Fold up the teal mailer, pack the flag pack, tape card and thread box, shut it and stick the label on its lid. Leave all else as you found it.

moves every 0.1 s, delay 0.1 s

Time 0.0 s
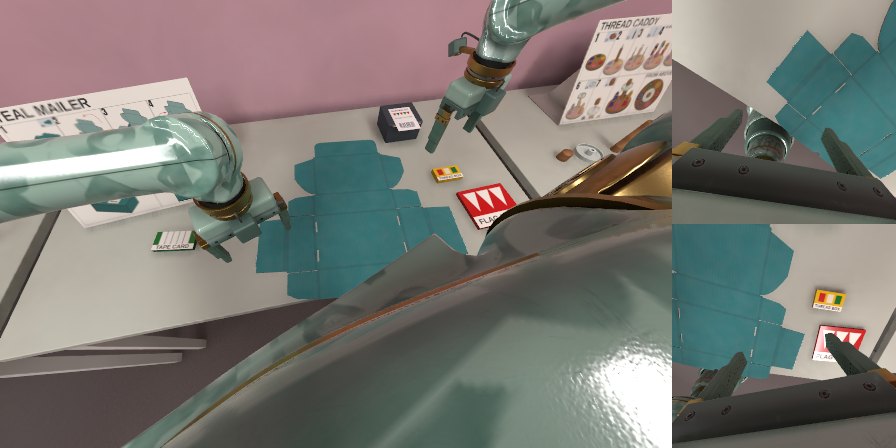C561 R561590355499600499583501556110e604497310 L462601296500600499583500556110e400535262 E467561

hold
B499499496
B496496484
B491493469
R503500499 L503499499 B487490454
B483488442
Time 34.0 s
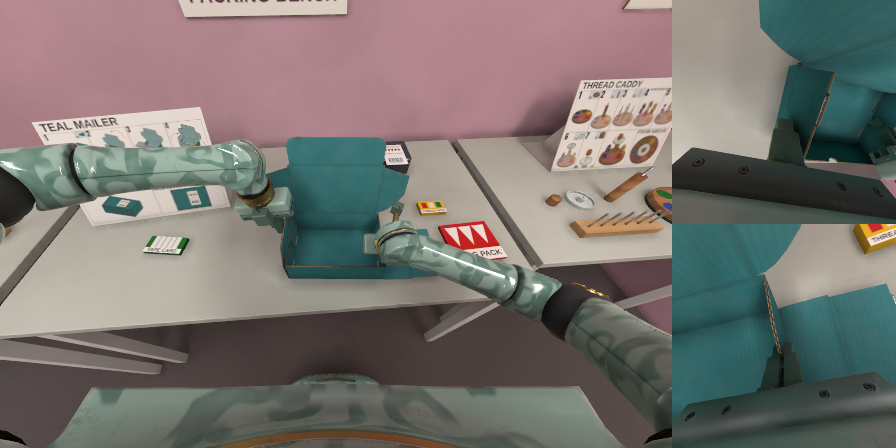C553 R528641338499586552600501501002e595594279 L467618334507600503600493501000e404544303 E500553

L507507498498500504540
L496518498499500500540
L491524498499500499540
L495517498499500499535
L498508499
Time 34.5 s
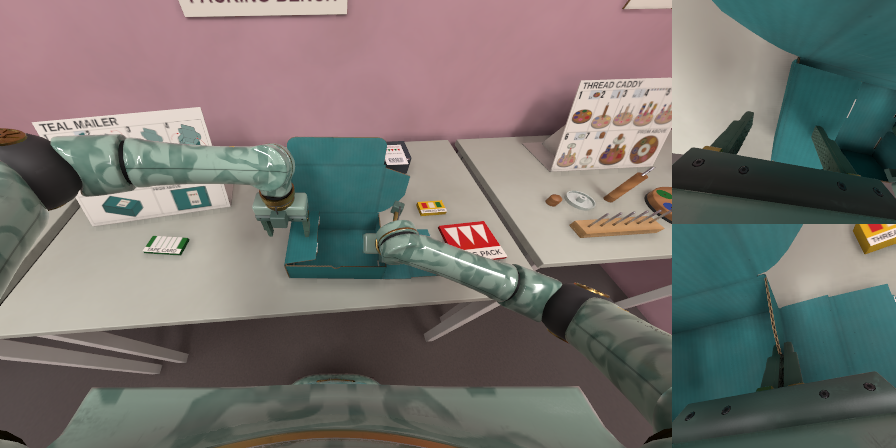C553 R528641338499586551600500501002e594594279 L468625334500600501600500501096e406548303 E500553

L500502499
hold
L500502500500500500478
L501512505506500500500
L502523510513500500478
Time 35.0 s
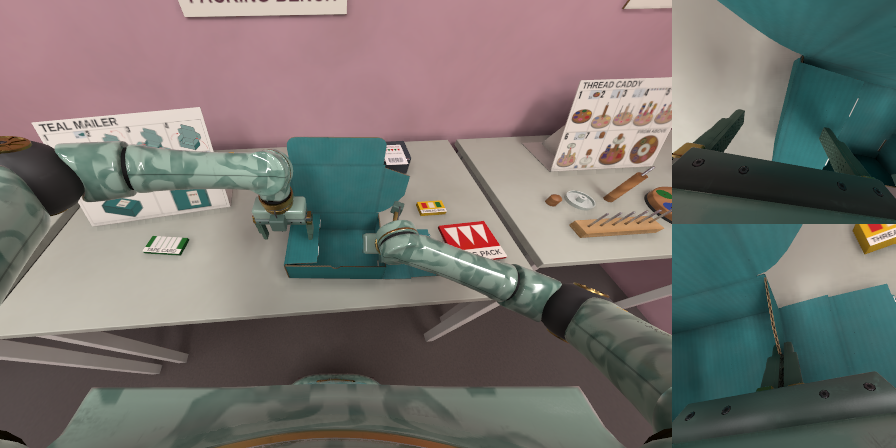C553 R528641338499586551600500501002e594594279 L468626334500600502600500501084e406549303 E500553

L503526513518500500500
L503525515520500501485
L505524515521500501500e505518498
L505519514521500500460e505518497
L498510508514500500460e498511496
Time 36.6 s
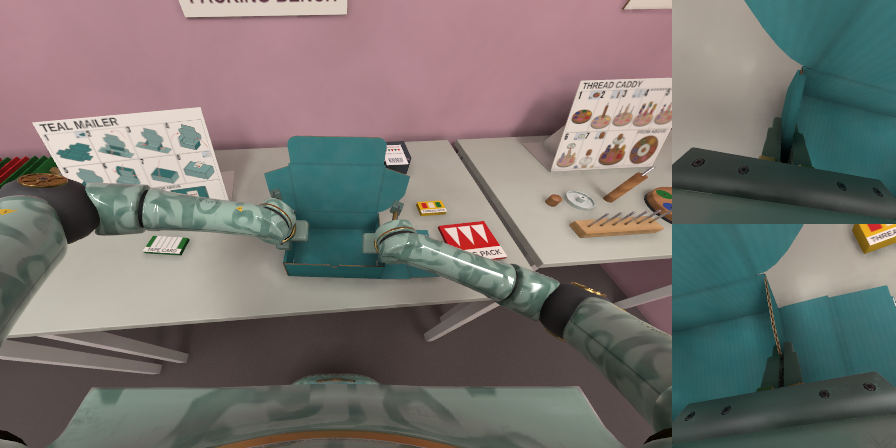C553 R528641339500586551600500500002e594595280 L468640343501590543600499499010e405560301 E500553

L499518500500499501506
L499517499
L499514499
hold
hold
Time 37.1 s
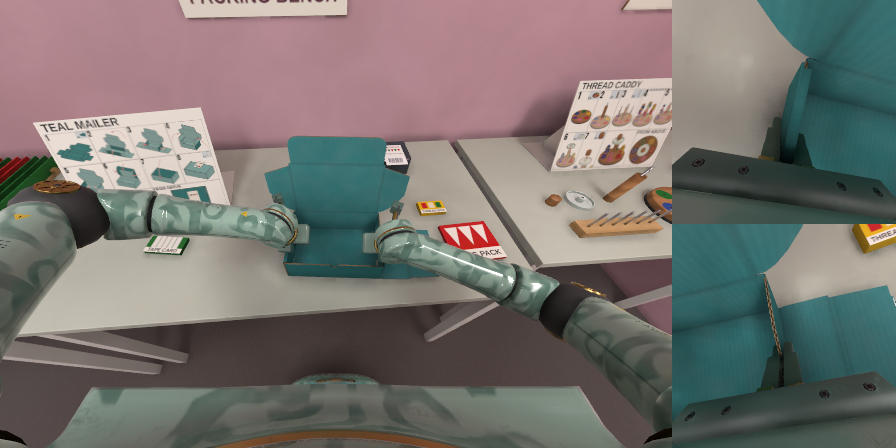C553 R528641339500586551600500500002e594595280 L468644343500591542600500499010e406562301 E500553

hold
hold
R500503499499499500533 L499505500501499500490
R500501498 L499499500
R501489494497500500500 L500498500
R502476489496500500500
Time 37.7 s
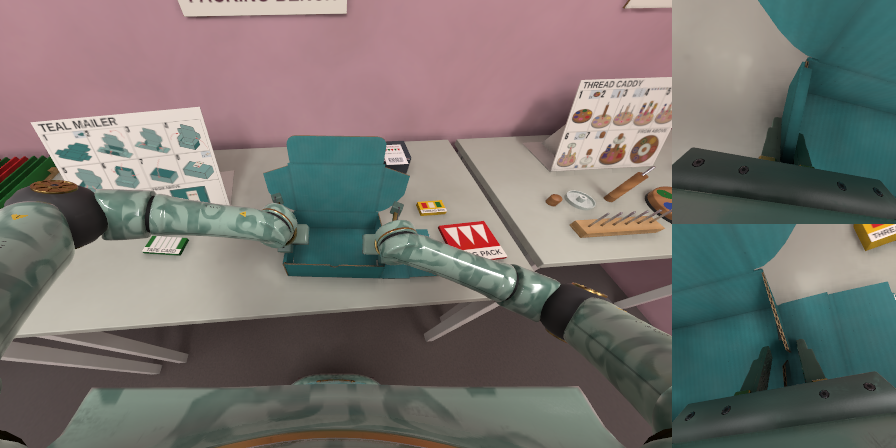C553 R528639337500587549600500500035e594594279 L468643343500591542600500500009e405562300 E500553

R502472486495500500500
R504472487493500500490
R512468492491500501500
R522464497489499504495
R531473502490499513500
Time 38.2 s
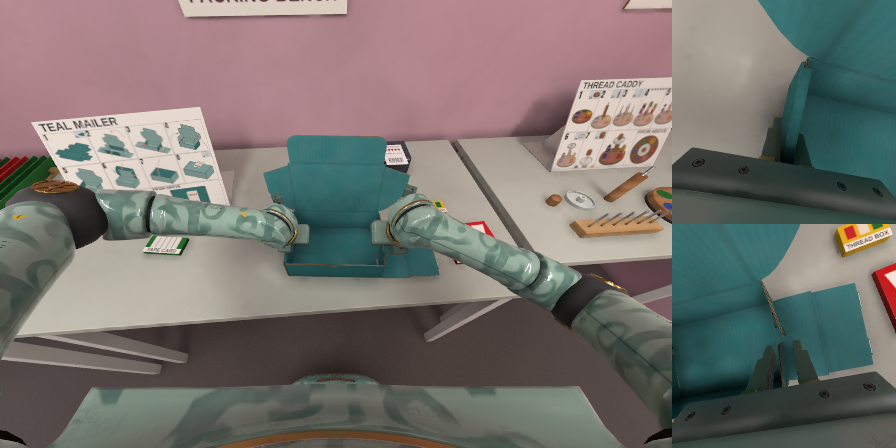C553 R534623332497593536600503501020e600588282 L468643343500591542600500500009e406562300 E500553

R537484506492499521495
R540488507494498525500
R538488508495498526485
R530488505497499527500 L499499500500500497500
R522488502499500528500 L499500500500500493500
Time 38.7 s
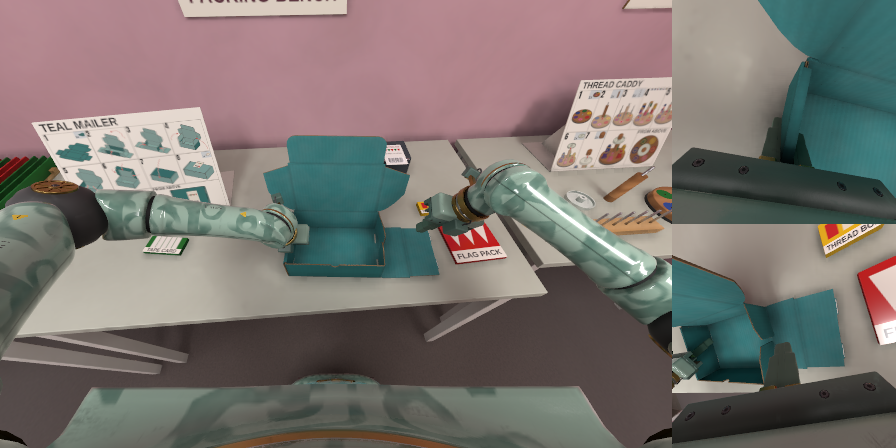C553 R553615336455586525589546501000e621579265 L467643343501591542600498500009e405562299 E500553

R518488500501500528500 L499500499500500490500
R520489500501500527500e508503473 L499499499500500489500
R527495500501500523500 L499499500500500482500e476501485
R531504500500500518500 L498499500500500477500
R513522499500499512500 L497499499500500484500
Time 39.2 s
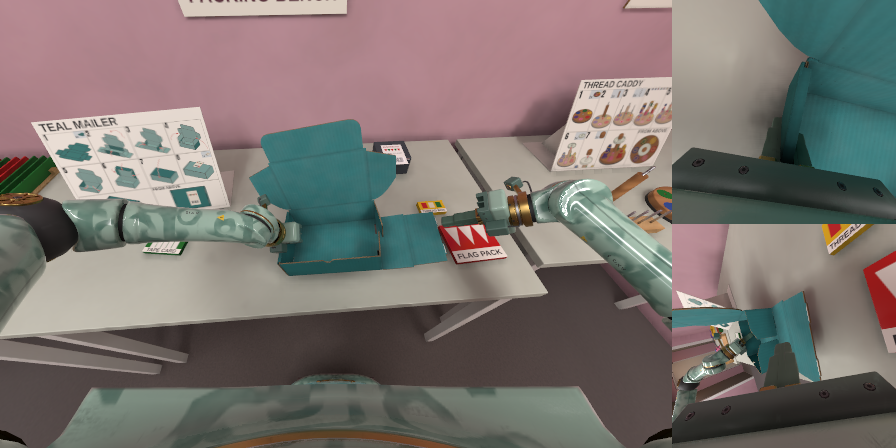C553 R567612336422558526560580500000e625579252 L467643343526587542596471501009e394563292 E500553

R488537499500499508500
R466534499500500504500
R456520500 L501500500500500501500
R467507499 L500500500500500506500
R485500499 L501500500500500512500
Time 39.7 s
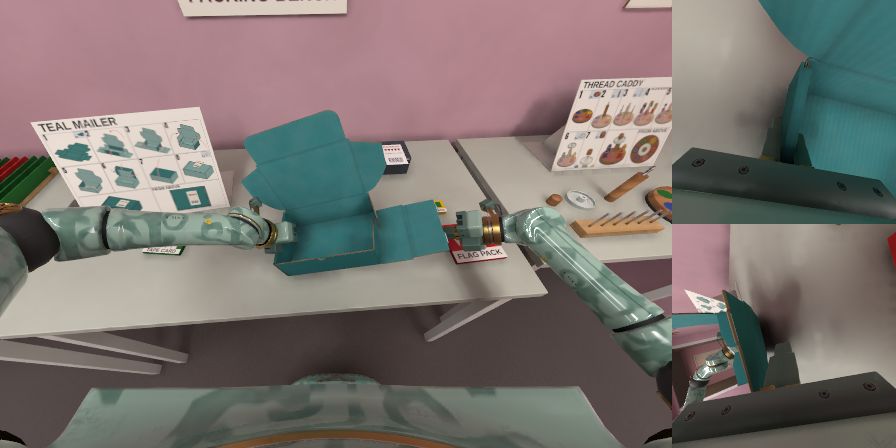C553 R553625336418552526553585500000e617590253 L467643343527587542595470501009e394563292 E500553

R494503500500500496500 L502499500501500515500
R493507500500500492500 L502499500501500516500
R489509499500500487500 L501500499500500516500
R486508499500500483500 L501499499500500514500
R485500499498498481500 L501499500501500509500
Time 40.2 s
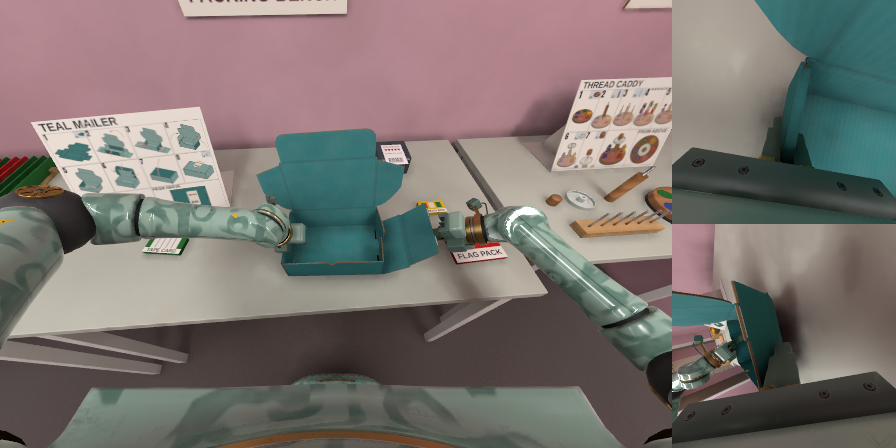C553 R547628336429566525568573501000e617589256 L467643343502591542600497500009e404562299 E500553

R484492499495497479500
R484487498494497478500
R483487498494497479500
R483488498494497479500
R483489498493497479500
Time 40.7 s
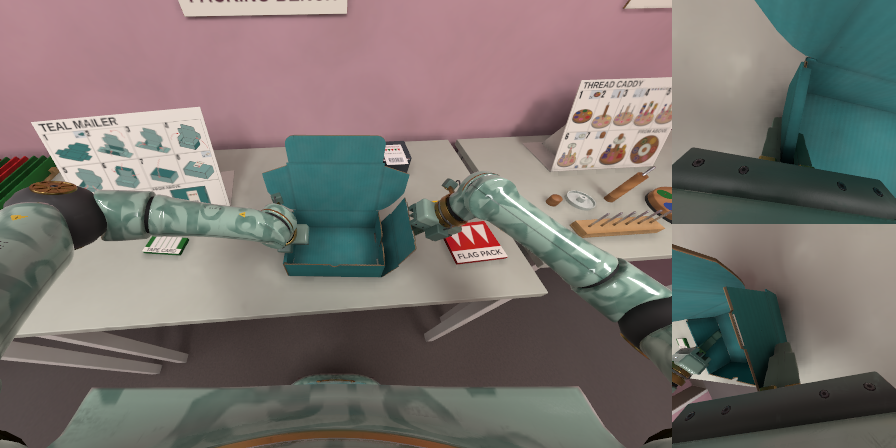C553 R539623335459590514591541500000e611583275 L468643343501590543600499500009e405562300 E500553

R481489498493498479500
R479490498493498479500
R476491498492499480500
R476493498493500481540
R485499499496500488540
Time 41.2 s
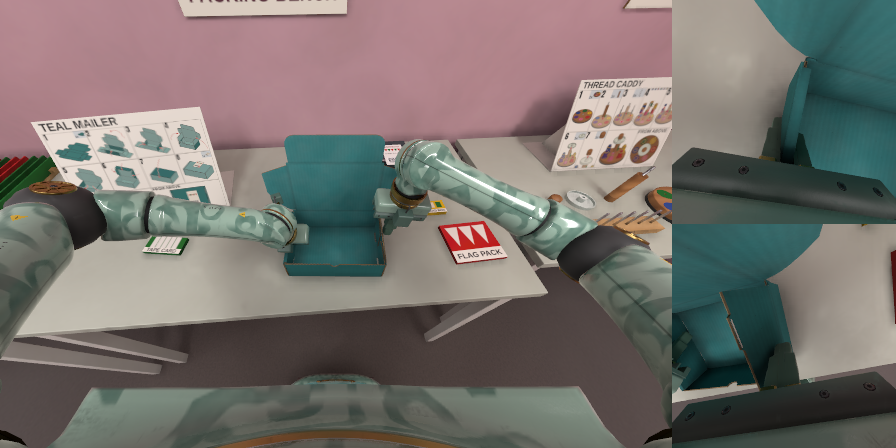C553 R528619334497600502600503501011e592573298 L467643343501590543600498500009e404562299 E500553

R494507498498500496540e488504503
R505518498499500500540 L503499499
R509524499500500501540
R505517499500500501527
hold
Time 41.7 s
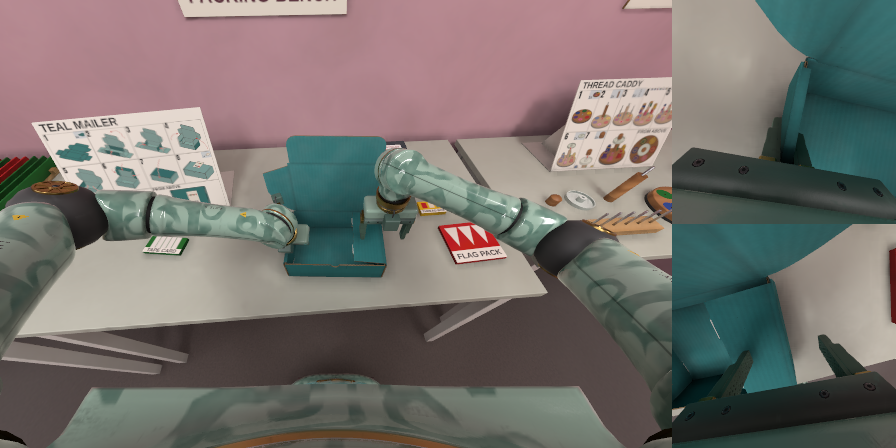C553 R528626334501600501600499501105e590577297 L468643343500591542600500500009e406562300 E500553

hold
hold
R500512504507500500478
R498523510514500500464
R496525512518500500500
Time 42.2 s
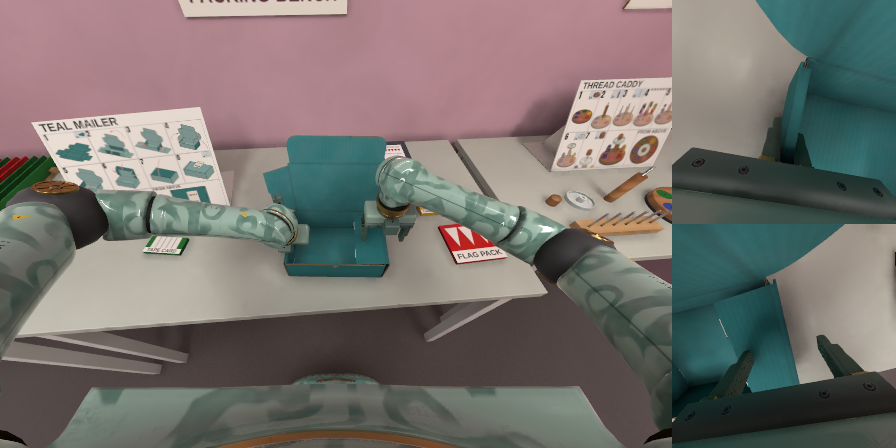C553 R528631336500599510600500501069e590582294 L468643343500591542600500501009e406562300 E500553

R496524514520500499485
R495523514521500499500
R496519513520500500460
R503511508513499500460
R510503502506499500490
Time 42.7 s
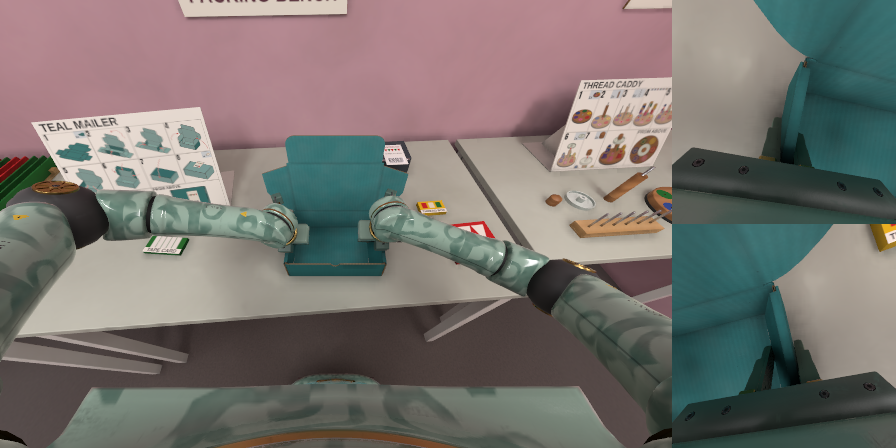C553 R526640343498591541600501501022e591590287 L467644343499591542600500501009e406562300 E500553

R510501501502501498490
R507499501500501498490
R505498501500501498490
R503499501500501498492
R502500501500501498493
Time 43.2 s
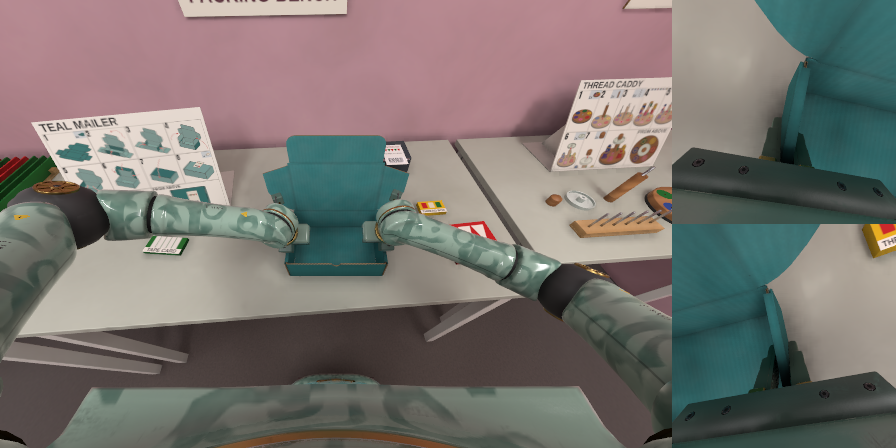C553 R528640343498591542600501501009e593589285 L468643343500591542600500501009e406562300 E500553

R501501501500501498495
R501504500500501499495
R501509500500501499497 L500500499500501500507
R501514500 L500503500
R502518500501501499507 L500506500
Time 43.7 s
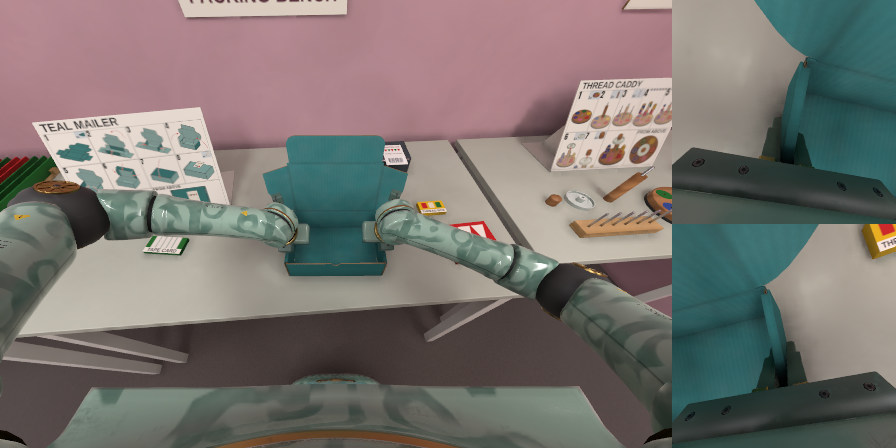C553 R528640343499591542600500502009e593590286 L468644343500591541600500501009e406562300 E500553

R502523500 L500508500e502503500
R502520500 L500511500e503504500
R502516500 L500512500
hold
hold
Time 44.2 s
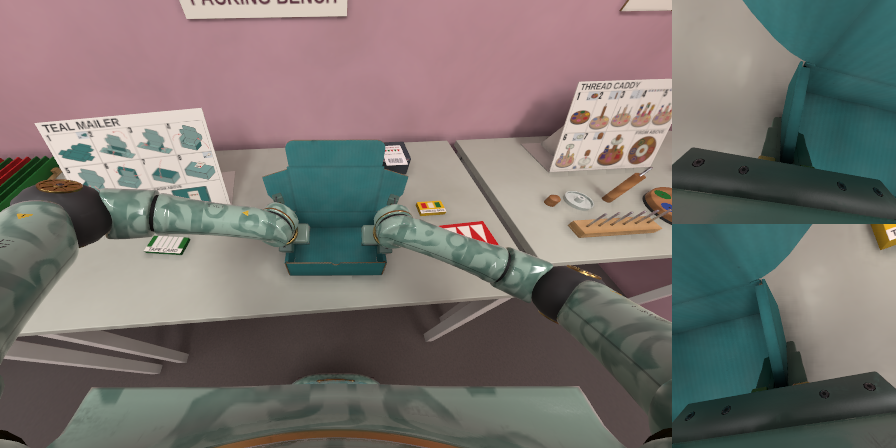C553 R528644344499591542600500502009e592591286 L468644344500591541600500501009e407562301 E500553

R501510501501501499512 L500508500502501500513
R501503500501501499514 L500501499501501500500
R501485495497501500500 L500484493497501500500
R501465488493501500500 L501463487493500500500
R500452483491501500500 L501451483491500500500
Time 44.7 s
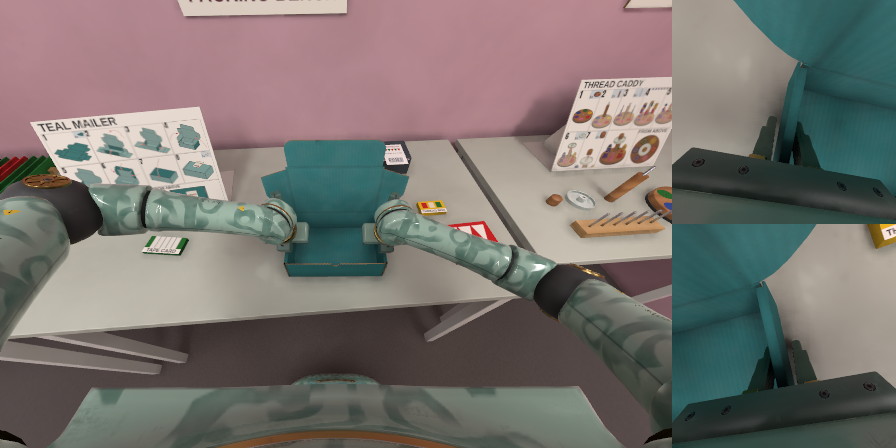C553 R528637340500594535600500501023e593588286 L468636339500594535600500501022e404556300 E500553

R500453482490500500500 L500453482489500500500
R502467484489500500500 L498467484488500500500e495472502
R504482485488500500500 L496482485488500500500
R505489485487500500500 L494489485488500501500
R505490486488500500500 L494490486489500501500
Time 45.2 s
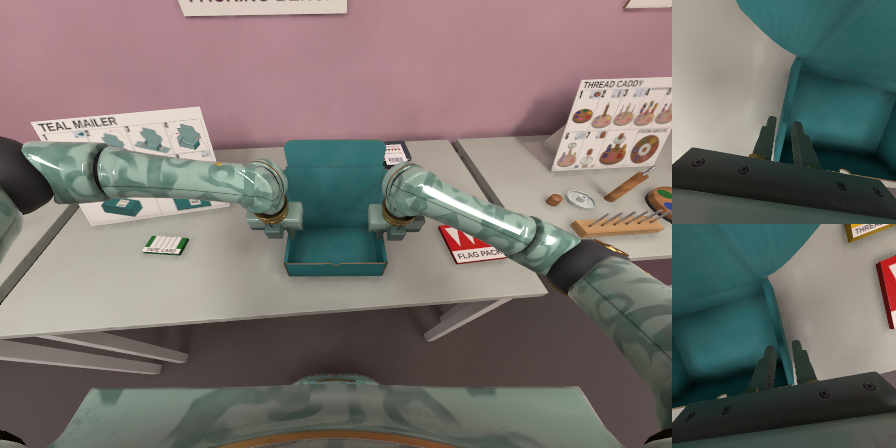C553 R530622331500599515600500501023e595579292 L466621331500599515600500501022e401544301 E500553

R504494491 L497494491493500500500
hold
R500500499499500500500
hold
L500500499
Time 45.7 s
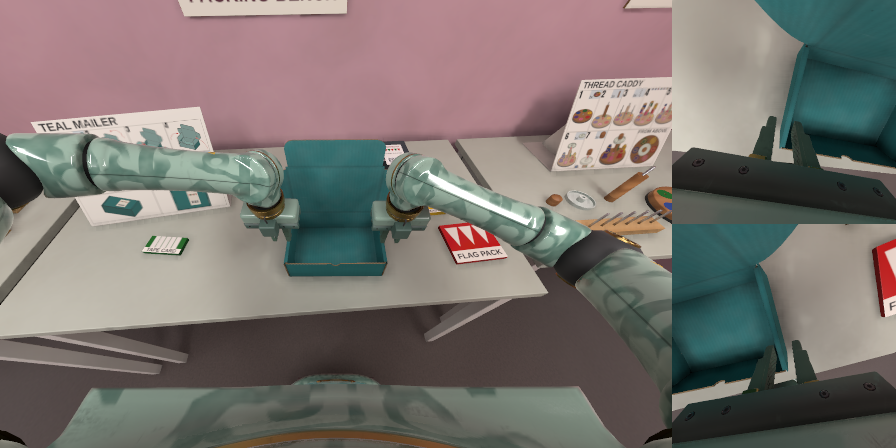C553 R531620329500600509600500501023e596577293 L465619329500600509600500501022e400543301 E500553

R503499500500500500477 L503500499500500500478
R517500500499499501500 L521500497499499499500
R533500499498498501500 L541500495498498498500
R542500499498497502500 L552500494498497498500
R543500499498497502500 L553500494499497498500
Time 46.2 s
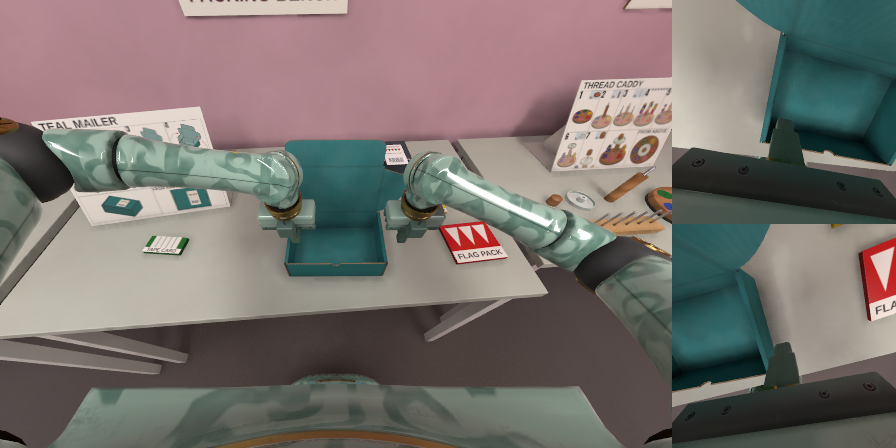C553 R543620329498600507600502504000e605576288 L480620327502600507600498503000e412543306 E500553

R541500499498497502500 L551500494499497498500
R541500499498497501500 L550500494498497497500
R541500499498497501500 L550500494498497497500
R541500499498497501500 L551501494498498498500
R541499499498497502500e517493479 L551500494499498498500
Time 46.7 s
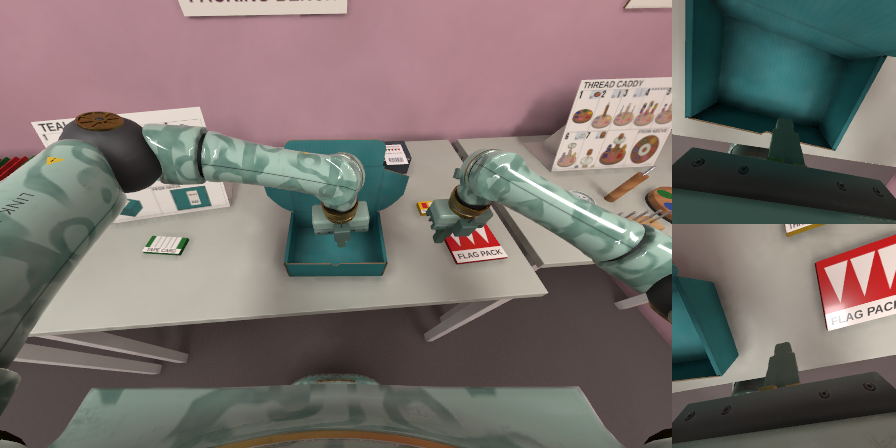C553 R565620329495600503599505510000e619571276 L508620325505600503599495509000e437545311 E500553

R541499500498497502500 L550500494499497497500
R542500499498497501500 L550500494499497497500
R539500499498498501500 L547500494499498497500
R524499499 L530499496499499498500
hold
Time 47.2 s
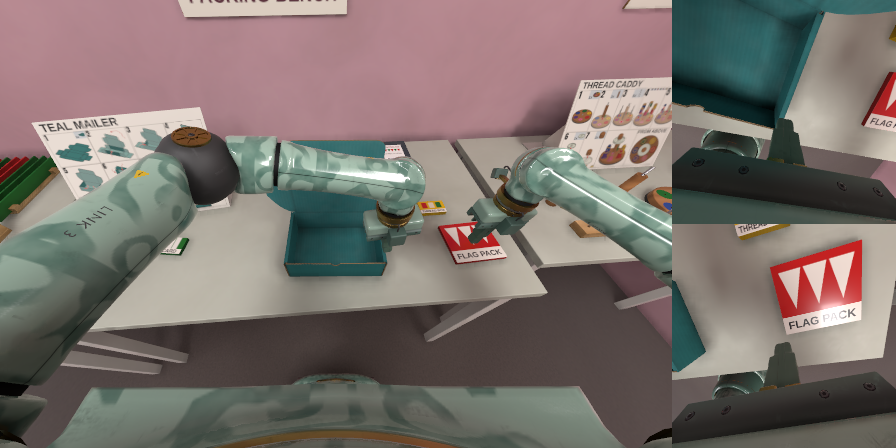C553 R585621330491600499599509514000e625567267 L532620322508600501599492513000e458549309 E500553

R499499500
hold
R500500500
hold
B501497500
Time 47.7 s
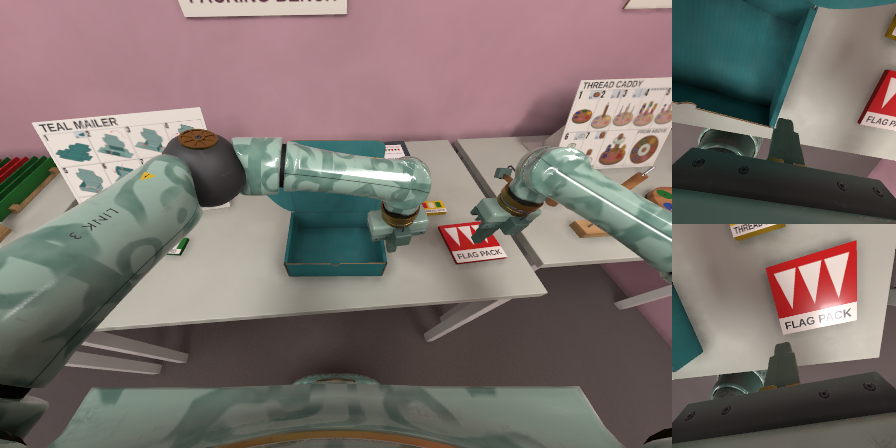C553 R585621330492600499599508514000e626567267 L532620322509600501599491513000e458549308 E500553

R499499500500499500500 B505487500
B509473500
B514460500
B517451500
B519446501
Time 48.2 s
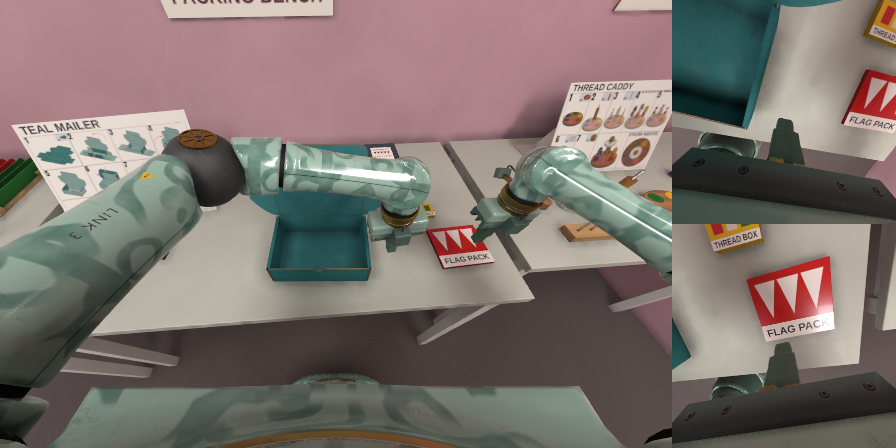C553 R585621330492600499599508514000e626567268 L532620323509600501599491513000e458549309 E500553

L500500500 B519446501
B517451500
B514459500
R498499498 B510469500
B506483500
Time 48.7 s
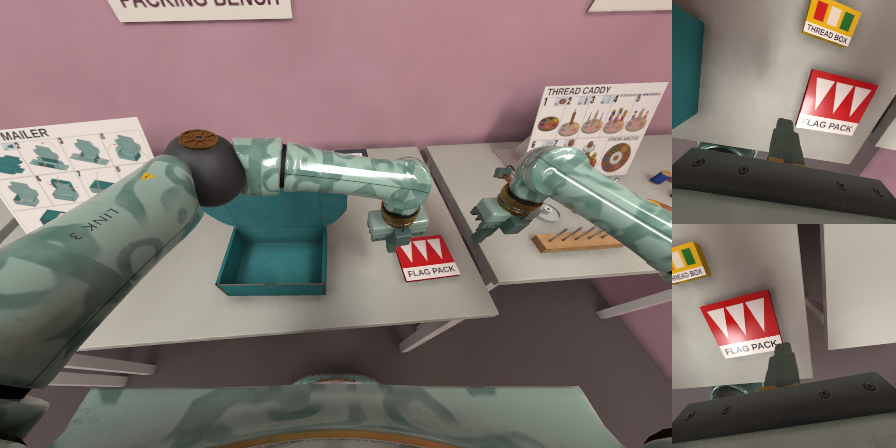C553 R585621330491600499599509514000e625567267 L532621322508600501599491513000e457549308 E500553

hold
hold
hold
hold
hold
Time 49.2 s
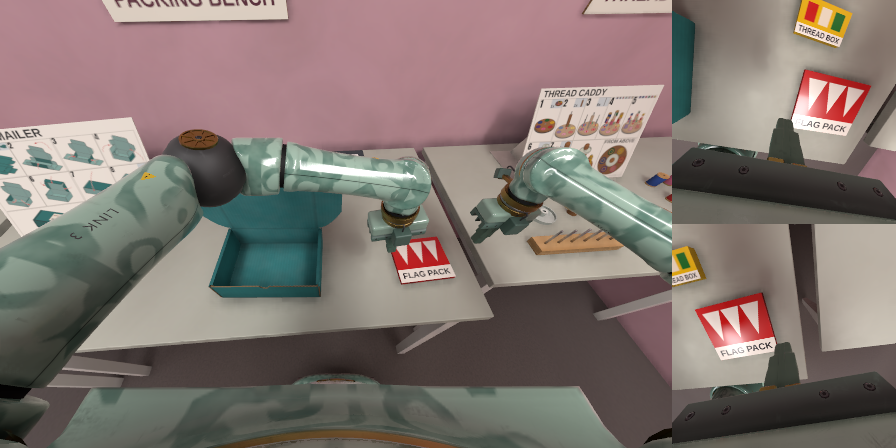C553 R585621330492600499599508514000e626567267 L532620323509600501599491513000e458549308 E500553

hold
hold
hold
hold
R497513500 L501513500
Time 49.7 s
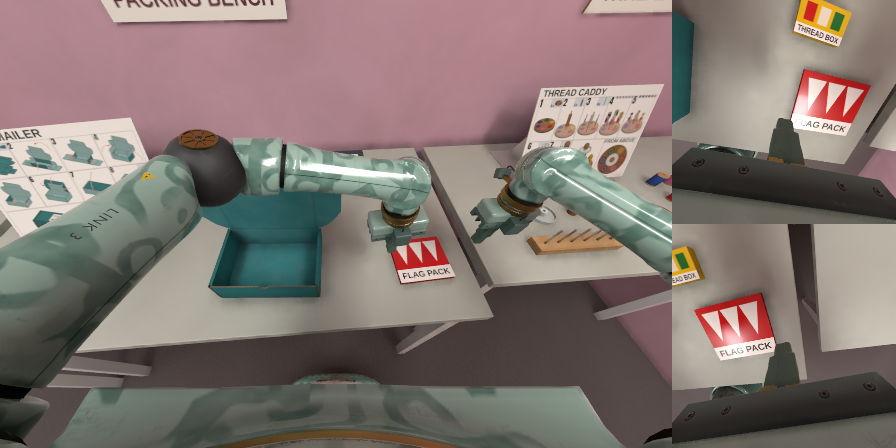C553 R585621330492600499599508514000e626567267 L532620323509600501599491513000e458549308 E500553

R494526500 L502525501500499500500
R494531499 L504531501
R496529499 L504528501
R497518499500500500500 L503517499
hold
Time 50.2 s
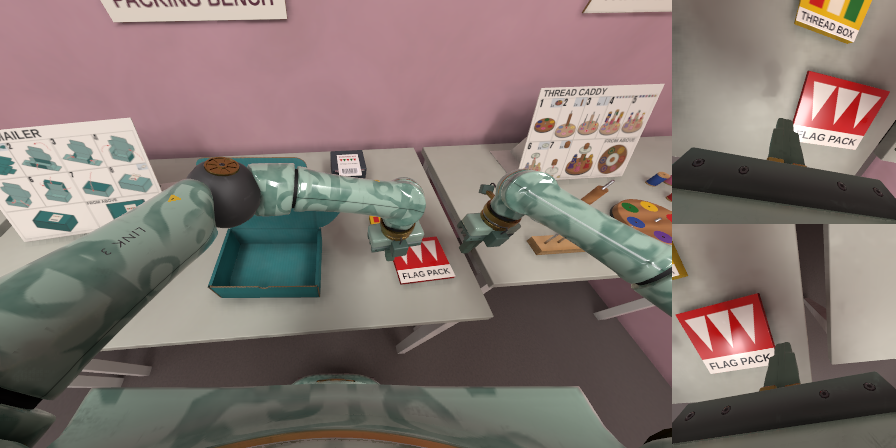C553 R582634330492600499599508514000e623574267 L533634323509600501599491514000e462558306 E500553

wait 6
R500499499
hold
hold
R499499500
R499509500 L501510499
R498526499 L503527499
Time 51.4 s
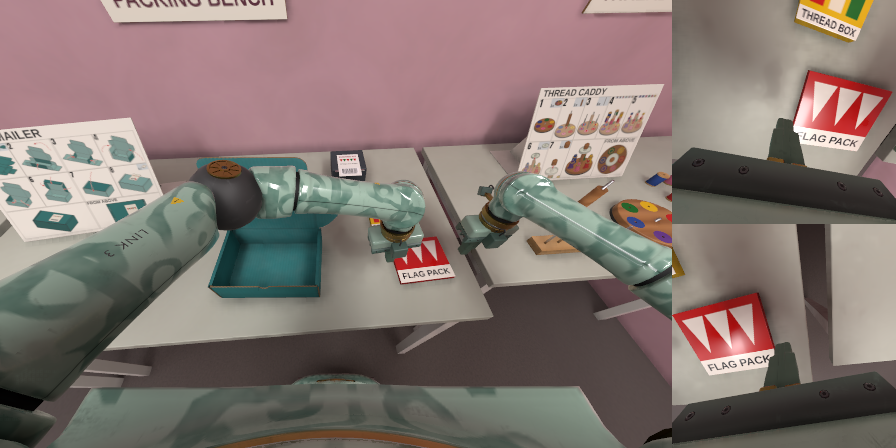C553 R582635330492600499599508514000e622575267 L534634323509600501599491514000e462559305 E500553

R497531498 L504532499
R495522498 L504522499
R492511498 L508510500
R487503498 L512504501
R488496499 L512496501
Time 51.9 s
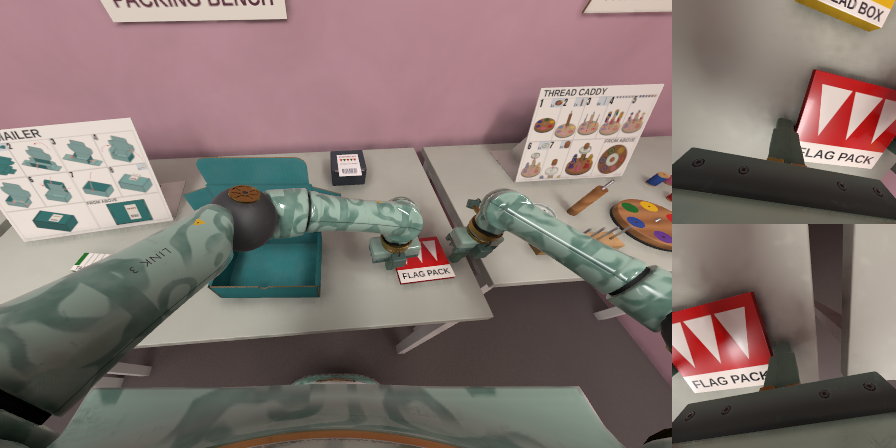C553 R579646329492600499599508514000e619580267 L537646323509600501599491514000e469566301 E500553

R493488499 L506488501
R494476499 L505475499
R494463498 L504462498
R494455498 L505454498
R494453499 L504452499e495469510
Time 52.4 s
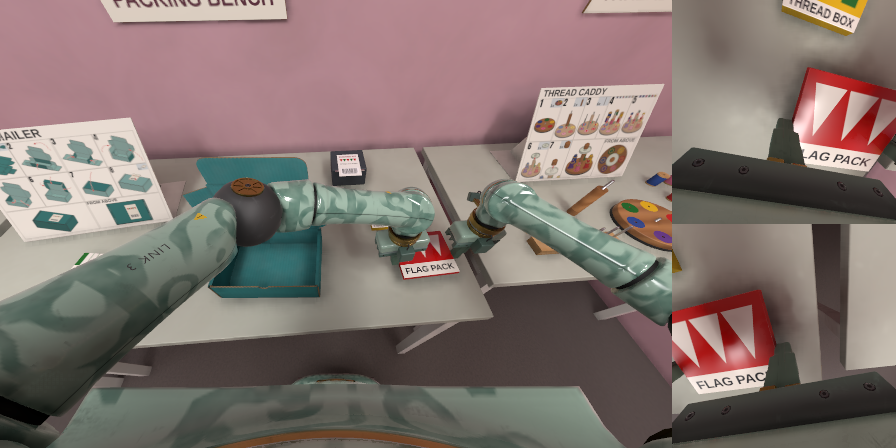C553 R578634329494600499599506514000e622573269 L538634324507600502599492514000e467558304 E500553

R494464499 L504462499
R494482498 L504480498
hold
hold
hold
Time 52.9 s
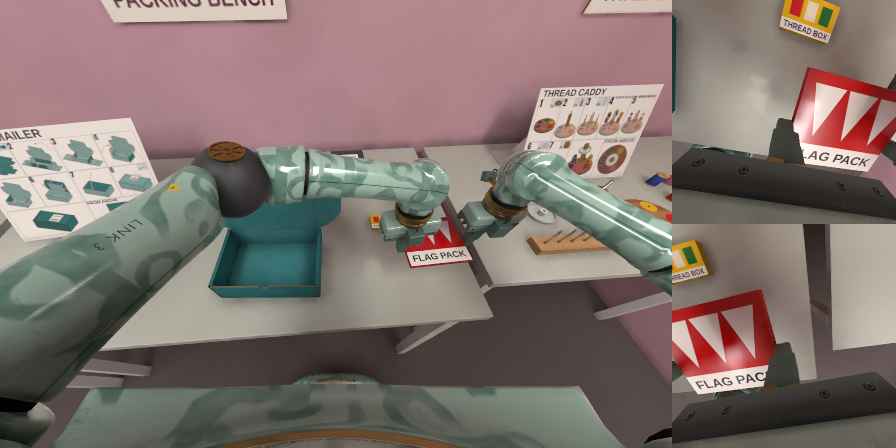C553 R578622329494600499599506514000e624569270 L538622324507600502599493514000e466551306 E500553

R472499494500501503500 L483498494500501498500
R451499489 L461498490500502498500
R440498487500501502500e481514519 L450497490499502498500
R441498486500502502500e478515521 L450498490499502498500
R442499488500502503500e475513523 L452498491
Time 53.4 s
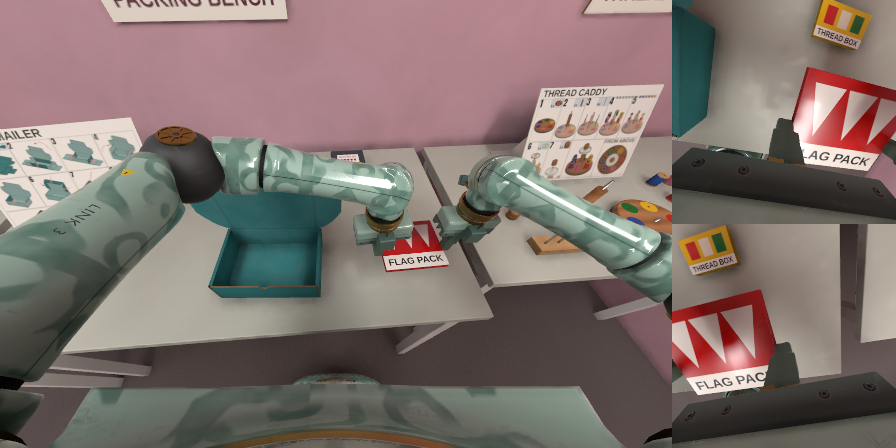C553 R559622324494600500599506511000e617573277 L518622320507600502599492511000e445548311 E500553

R442499490500502503500e471512525 L452498493499502499500
R441499494500502503500e466511526 L451498497499503499500
R440499496e462510527 L450499499
R441499498500501503500e460508526 L450499501499502498500
R441499498500502503500e457507525 L450498501499502498500
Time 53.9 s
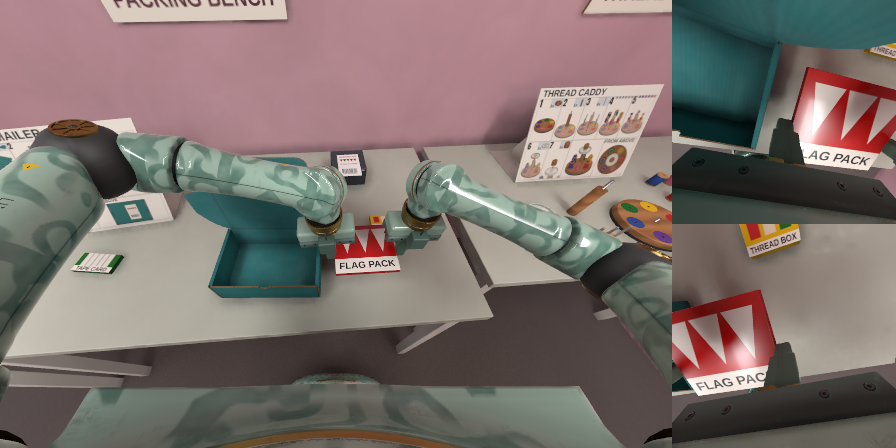C553 R530622321493600500599507508000e599578291 L490622319507600501599493507000e417546308 E500553

R441498498500502503500e455506522 L450498501499502499500
R442498498500502502500e453505519 L451499501500502499500
R441498498500502502500 L450499501500503498500
R441498498500502503500 L450498501
R442498498500502503500 L450498501499502499500
